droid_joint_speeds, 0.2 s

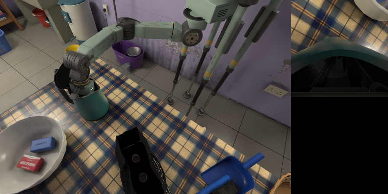R joints 29 94 -82 74 -93 86 -12, 884 103 80, 21 9 -97, 82 -56 12, 17. Torso joints 595. Camera 777 558 675, -24 -51 -82, -90 43 0

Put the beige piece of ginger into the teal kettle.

[0.00, -0.01, -0.01, -0.01, -0.01, -0.01, 0.00, 0.91, 0.000]
